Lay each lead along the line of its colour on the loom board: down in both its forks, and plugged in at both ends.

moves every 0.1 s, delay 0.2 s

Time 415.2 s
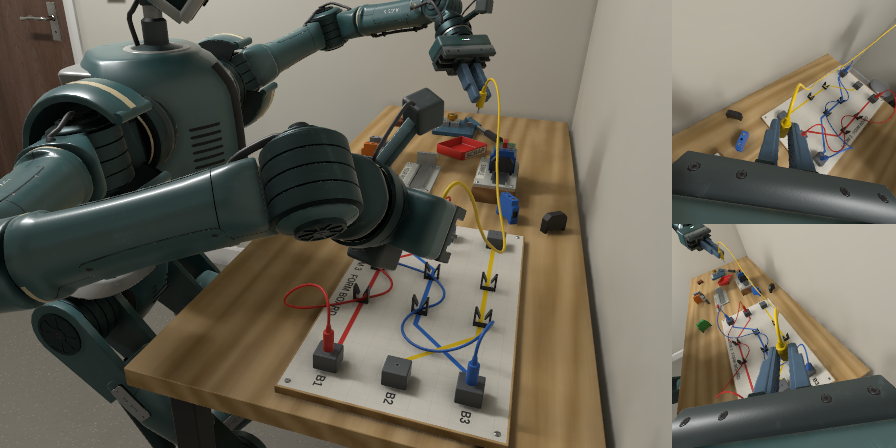C526 R525563369556550566576500436013e423555341 L568564501522561424404499471013e498543587

R506518483500501500500 L509516490493513498500
R503513489 L505512493495509499500
R502509494 L503509496497505499500
R501505497 L502504498
hold
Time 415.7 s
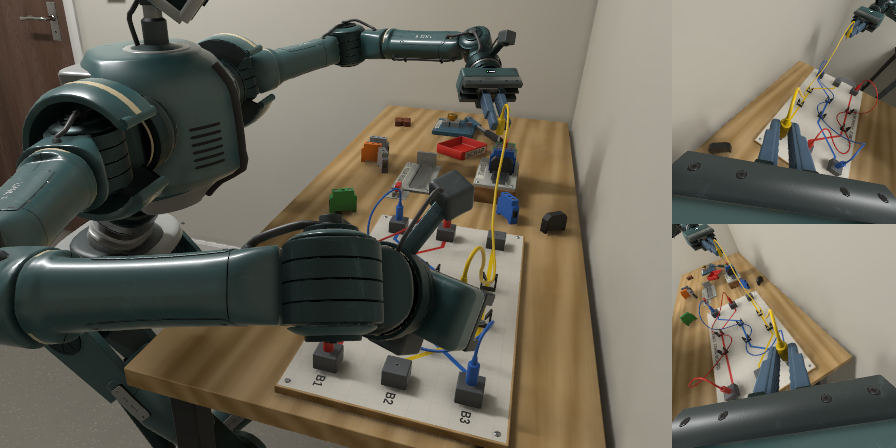C526 R528572360556550566576500435013e426557342 L574573495506550414400500493013e506550580

hold
hold
hold
hold
hold
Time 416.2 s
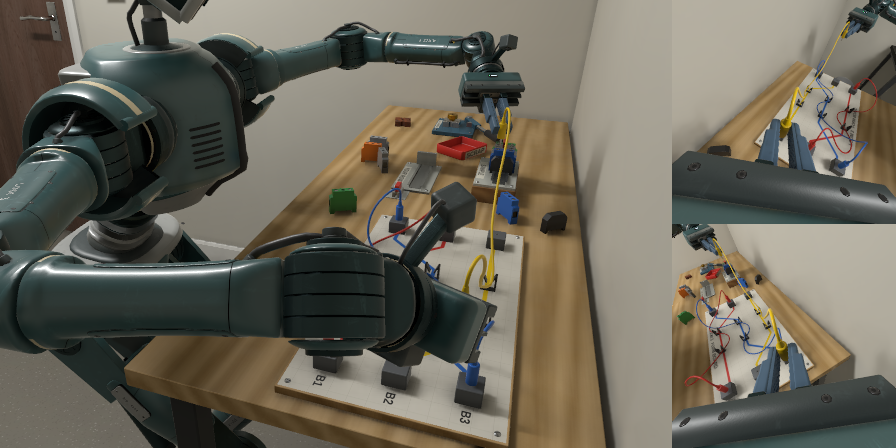C526 R529573359556550566576500435013e426557342 L574573495505550413400500494013e506550580

hold
hold
hold
hold
hold
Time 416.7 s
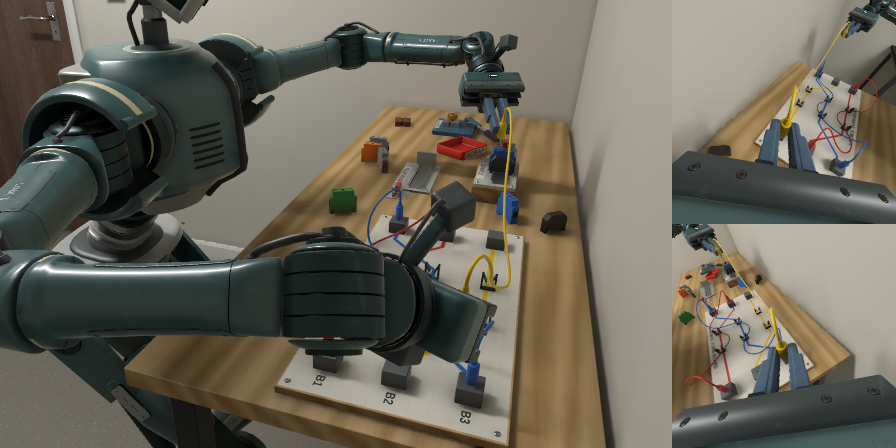C526 R529573359556550566576500435013e426557342 L574573495505550413400500494013e506550580

hold
hold
R500502500 L500503500
R501505499 L501506500
R502509498 L502511499
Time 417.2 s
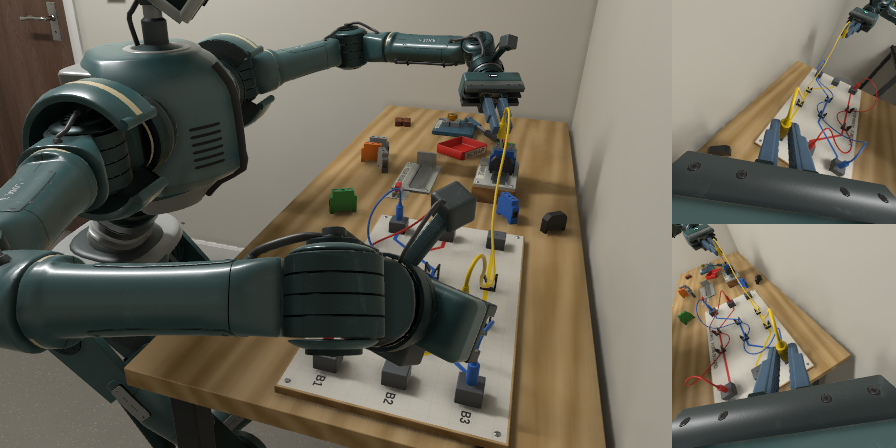C526 R529573359556550566576500435013e426557342 L574573495506550413400500494013e506550580

R502512498 L502515498
R502516499e500500500 L502519498501500501500
R502518499 L502521499
R504521497 L504522499
R506523496 L507523499
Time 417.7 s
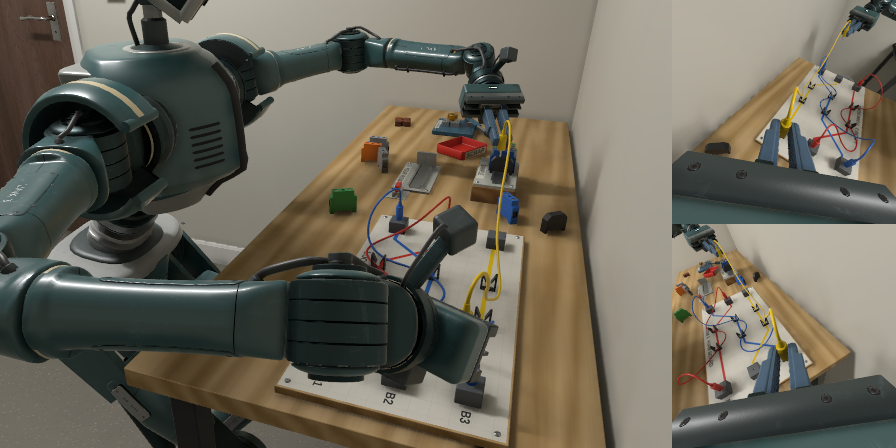C526 R529579359556550566576500435013e426558342 L575581494505550414400499494013e507552579

R509523494 L512522499
R512522492500501500500 L515522499
R515522490 L518522498
R516522490 L519523498
R516523490 L519523499
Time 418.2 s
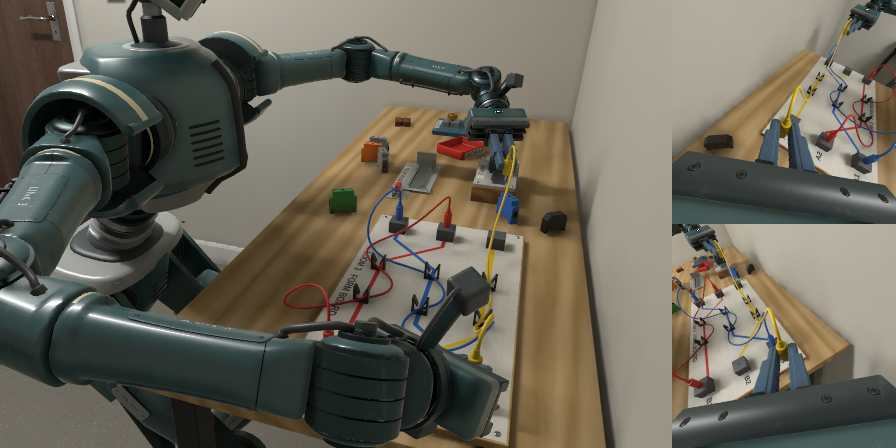C526 R534591355557550565575500434013e433561342 L581593494505551414400499494013e512558573

R516522490500500500500e523507506 L518522499499500500500
R515518493e521505506 L517519497
R513514497e518504505 L514515494
R507505507 L507505489
R500496518 L500495485
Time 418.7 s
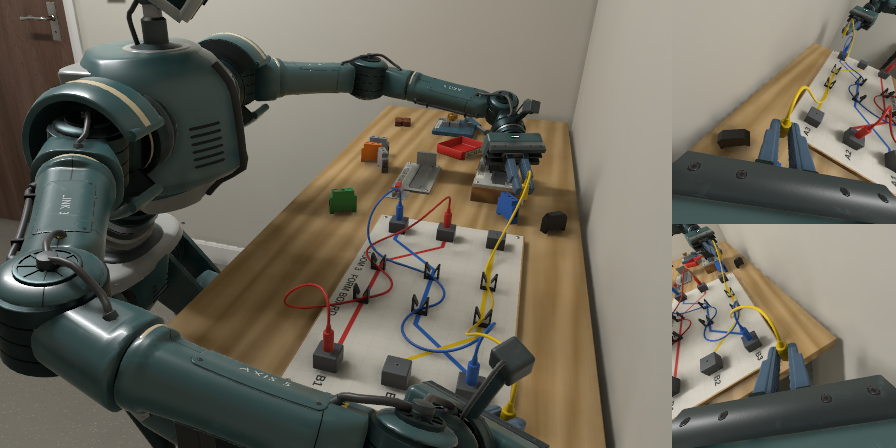C526 R543602351557550565575500434013e444565345 L590604493504550414400499495013e517565562

R491490525 L492489482e498490504
R485488529 L486488481e498488508
R480489530 L483489483
R477491531 L482491485
R475493530 L481494485
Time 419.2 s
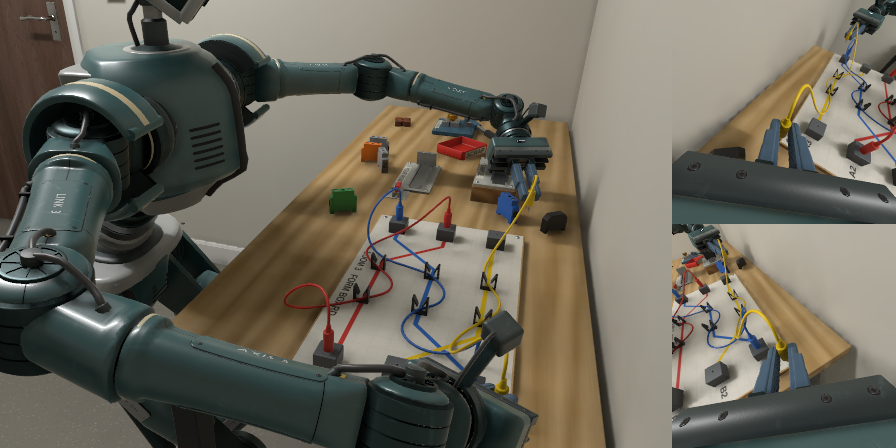C526 R539599362557550565575500434013e434562343 L587601484505550414400500494013e517562563

R475495529 L481496485
R474499528 L481500486
R474503527 L482503487
R476510524 L483509488
R480514520 L486514490
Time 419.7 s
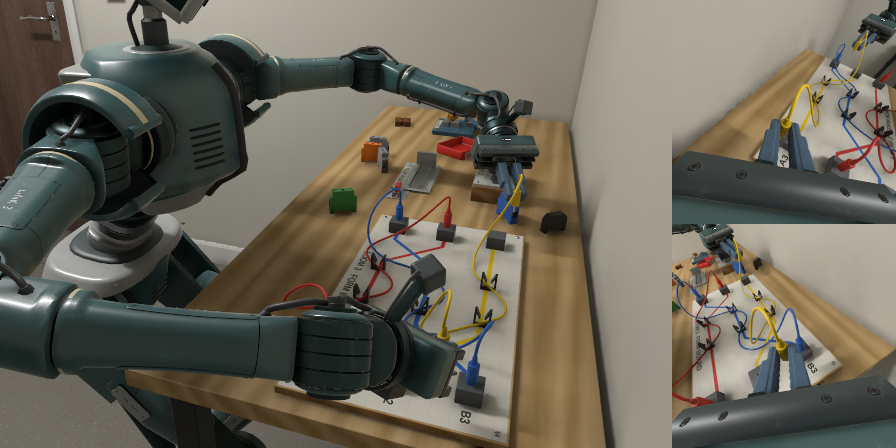C526 R528597376557550565575500434013e422561341 L578599477505550414400500494013e515560567

R487515514 L491515494
R493512508 L495512497
R497507503 L498507499
L499502499
hold
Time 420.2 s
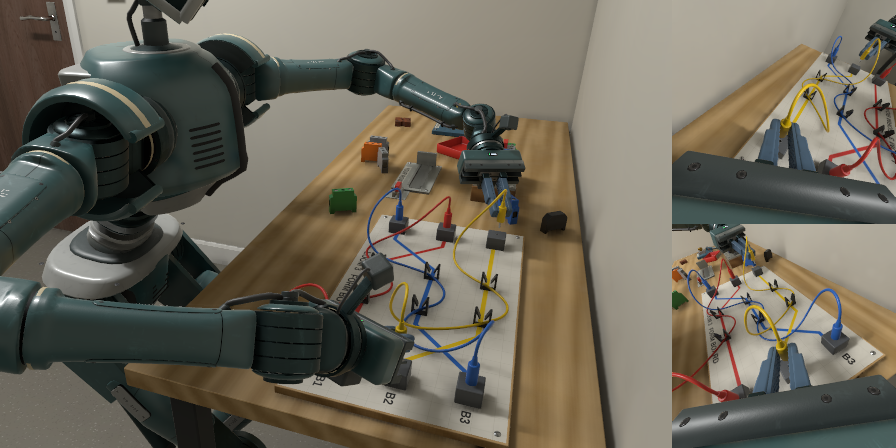C526 R519603385557550565575500434013e414561342 L572605472505550413400499494013e514562569

R500500500 L500500500501500500500
hold
hold
hold
R500501499 L499501500499500500500
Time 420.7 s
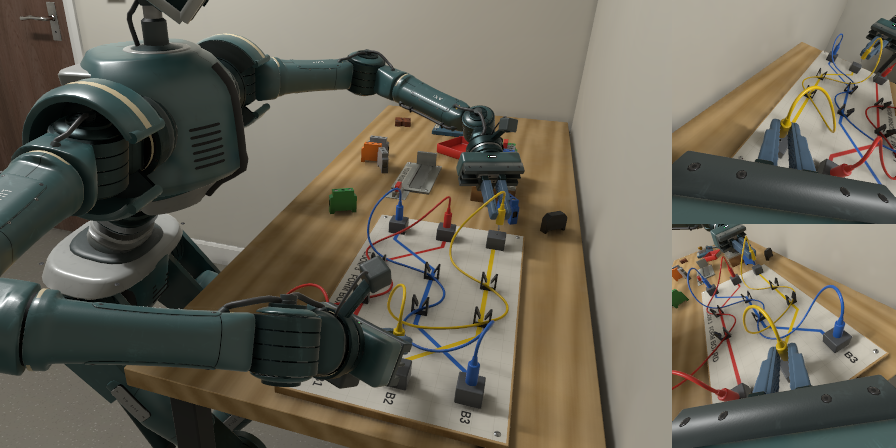C526 R518604386557550565575500434013e414561342 L572605472505551414400499494013e514562569

R501503498 L499502499499500499500
R501504499 L499504499
R500505500 L500505500
R500506500 L500506500
R500506500 L500505500
R500505500 L500504500
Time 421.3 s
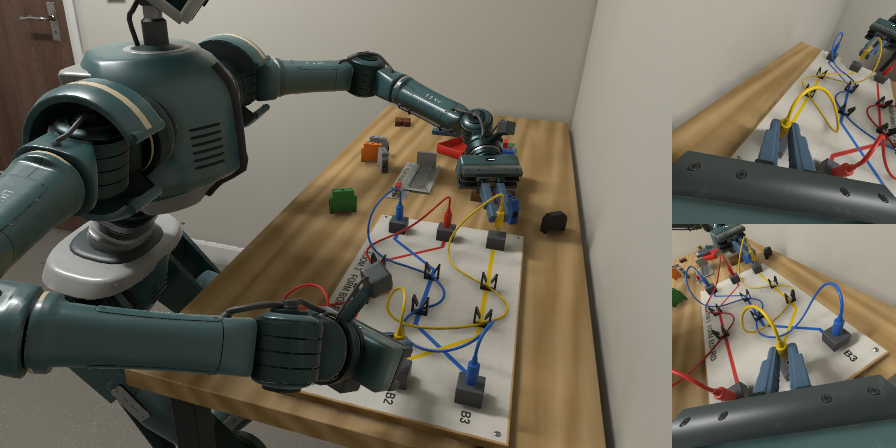C526 R518606385557550565575500434013e415561342 L571607472505550414400500494013e514563569

R500505500 L500506500
R500505500 L500508500
R500505500 L500506499
R500506500500500500500 L500505499
R500506500 L500505499
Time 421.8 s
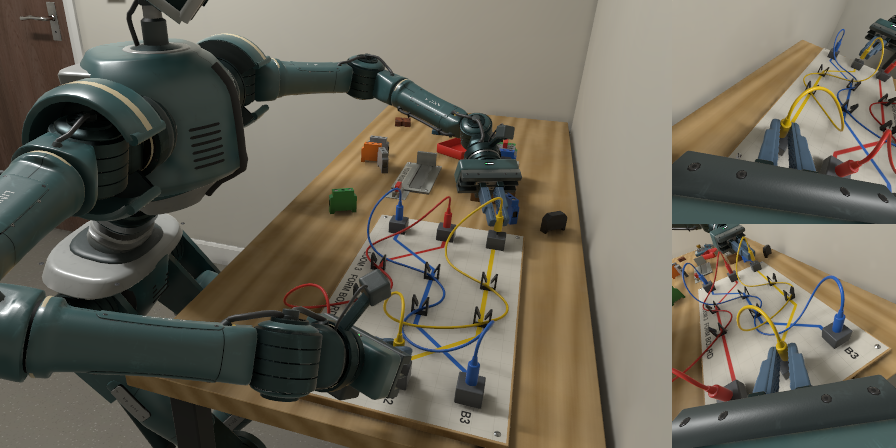C526 R519607385557550565575500434013e415562342 L571609472505550413400501494013e514565569

R500506501 L500506499
R500506501 L500506499
R500506501 L500506499
R500501500 L500501499
hold
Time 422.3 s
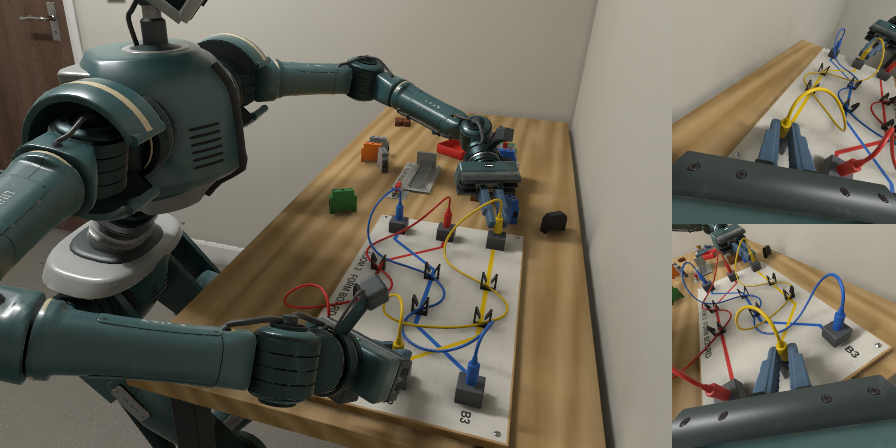C526 R518608385558549565575499434013e415562342 L571610472505549413400501494013e514565569

hold
R500501500500500500500
hold
hold
R499505501 L499505499
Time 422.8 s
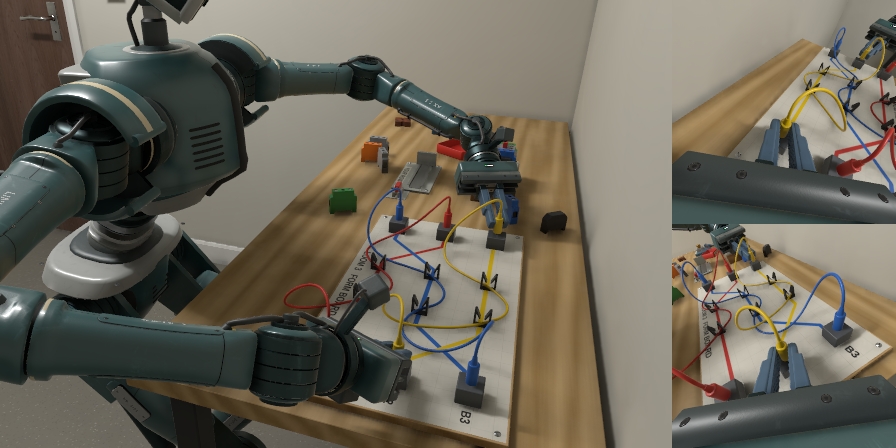C526 R519608385557549565575500434013e415562342 L571610472505550413400500494013e514565569

R499509501 L499509499
R499513501 L499513499
R498516501 L498516499
R498517501 L498516499
R498517501499499503500 L498518500
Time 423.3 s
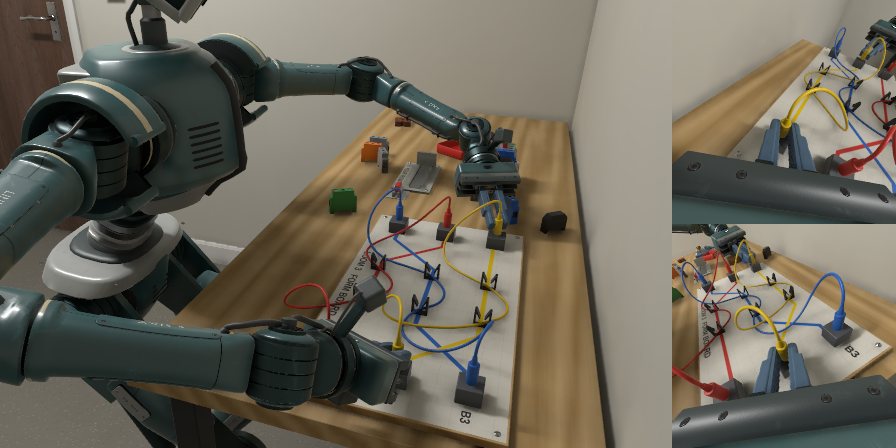C526 R518609385559548565575499434013e415562342 L571611472506549413400501494013e514566568

hold
hold
R498513501 L498513499
R499508501 L499508499
R499505501 L499505499
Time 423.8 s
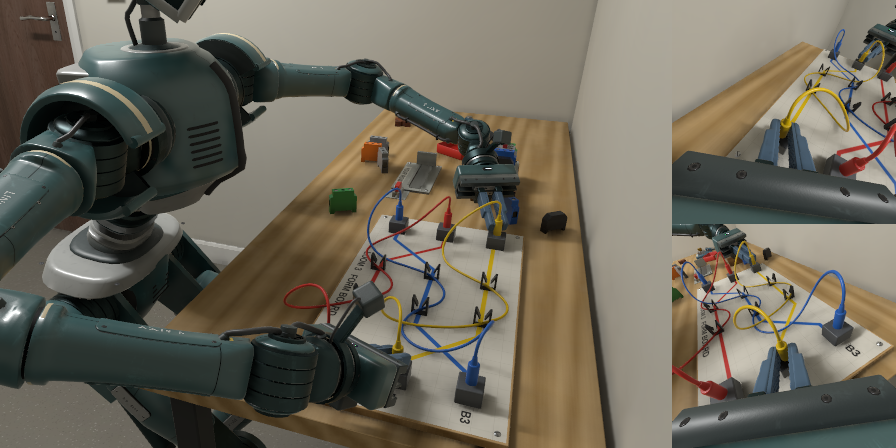C526 R518610385559547566575498434013e415562342 L571611472506547412400502494013e514567569

R499502501 L499502500
R499501500 L499500500
R499500500 L499499500
hold
hold
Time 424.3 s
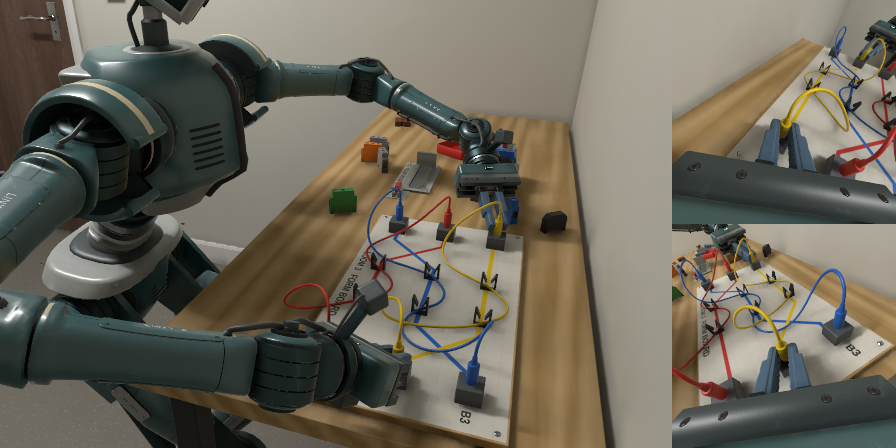C526 R519610385558549565575499434013e415562342 L571611472505550413400501494013e514566569

R499500500500500501517 L499499500500500500517
hold
hold
R500500500
hold
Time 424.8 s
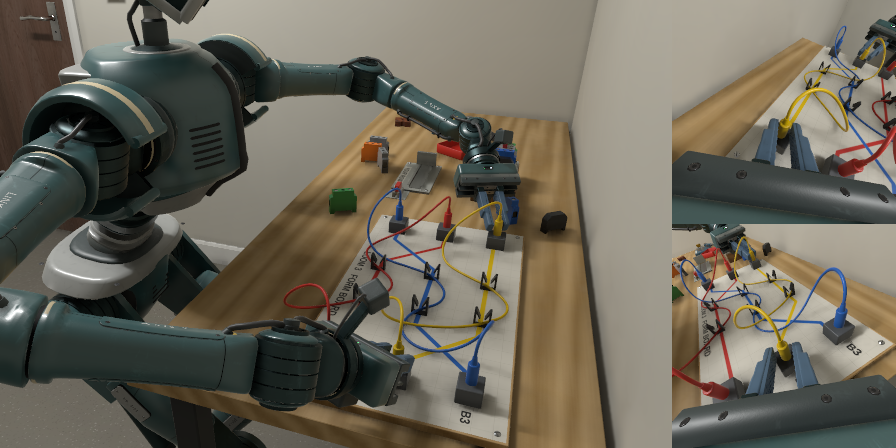C526 R518610385557550565575500434030e415562342 L571611472505550413400501494026e514565569

hold
R500497499 L500497502
R498492496 L500492506
R497484492 L500482512
R497475489 L499471518
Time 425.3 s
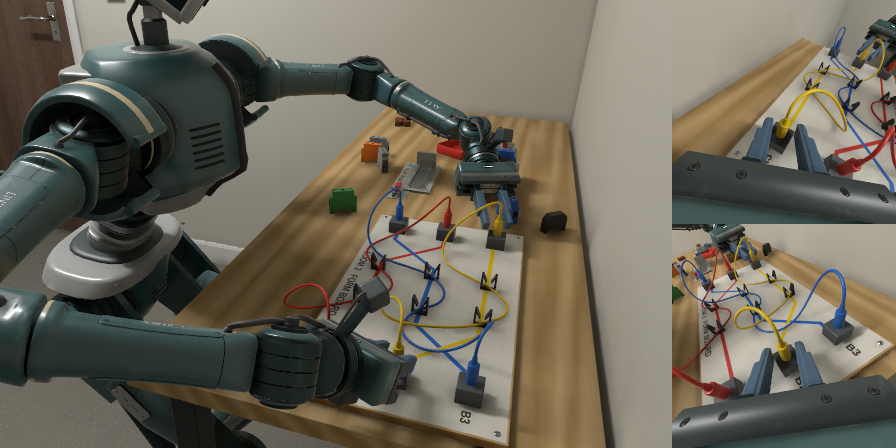C526 R518608384557550565575500434030e414562342 L571609473505550413400500494030e514565570

R500467488 L498463521
R503462489 L498457520
R507460491 L499456516e492478510
R508460493 L499456512
R507466496 L499463508
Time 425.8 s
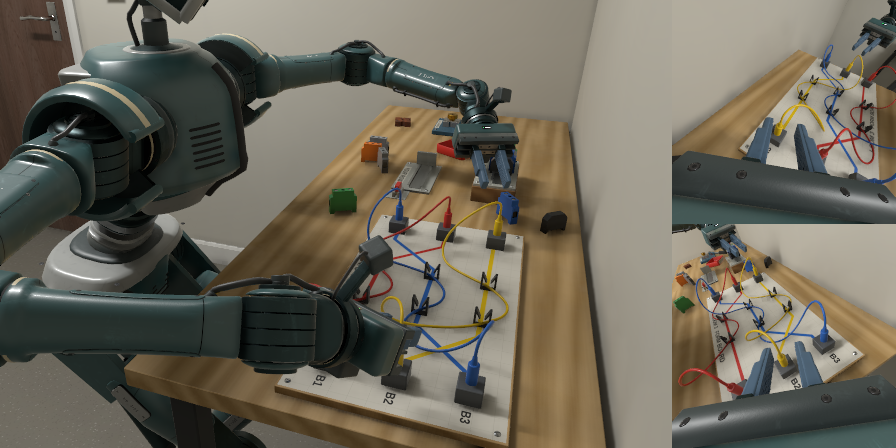C526 R518593379557550565575500434030e412560342 L571592482506550413400500494030e510558576

R505475498 L499473504
R503486499 L500485502
R501494500 L500494500
hold
hold
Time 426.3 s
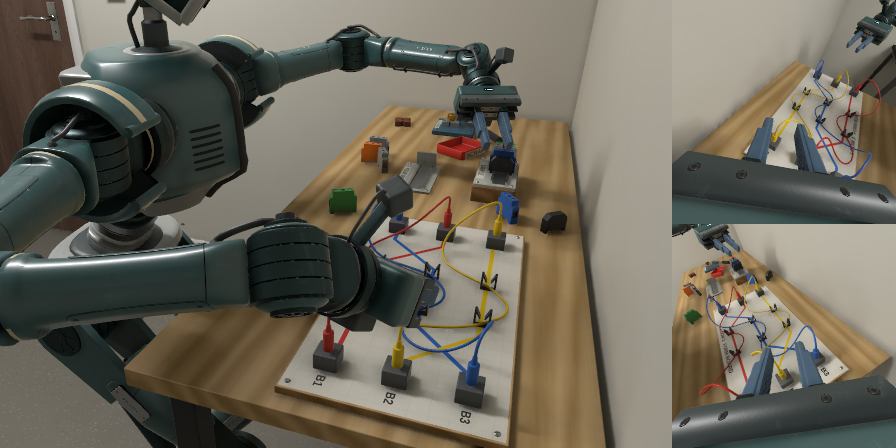C526 R521579378557550565575500434030e415559341 L570577485506550413400500494030e507551578

hold
hold
hold
hold
hold
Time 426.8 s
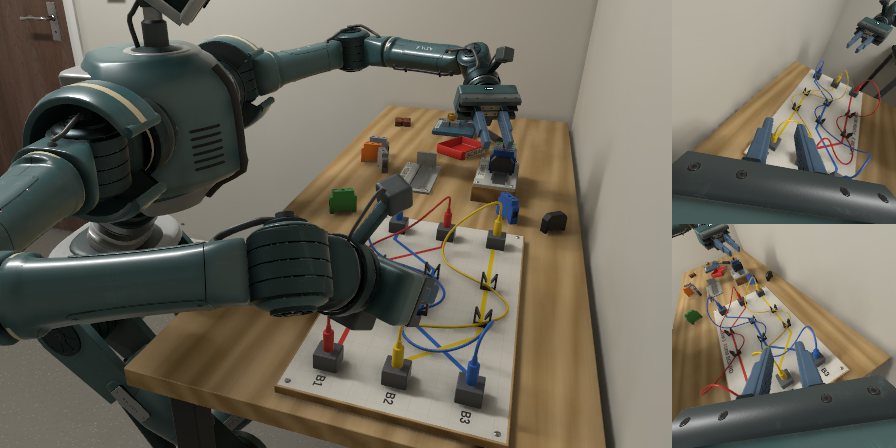C526 R521579378557550566575500434030e415559342 L570577485506550413400500494030e507551578

hold
hold
hold
hold
hold
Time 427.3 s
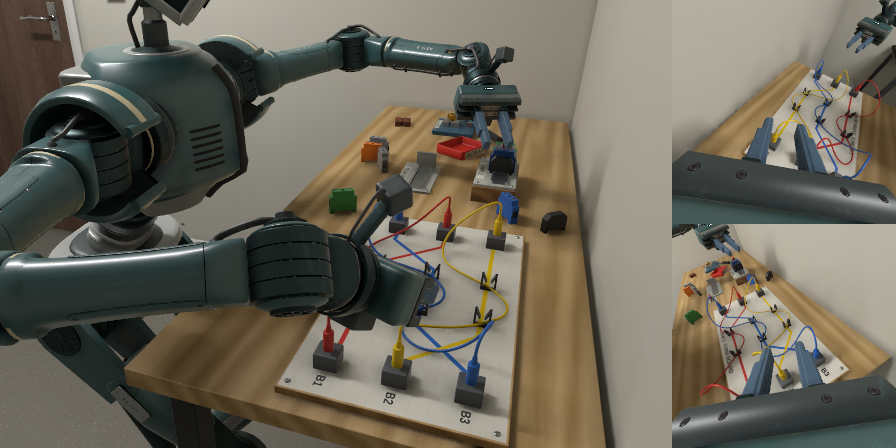C526 R521579378557550566575500434030e415559341 L570577485506550413400500494030e507551578

done
